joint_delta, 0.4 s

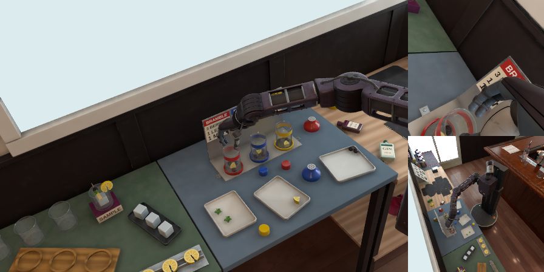R joints 86 6 -96 53 -117 56 -130, 670 30 119, 0 0 -100, 99 14 0, 30, tips 13 18 105, 20 61 105, 6 61 106, -8 34 56, -18 33 50. Torso joints 551. Base. Camera -58 633 966, 63 -44 -64, -66 -74 -14

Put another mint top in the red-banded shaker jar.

R526492492629472550593501t500500500i500500500r500500500l500500500 B500500500
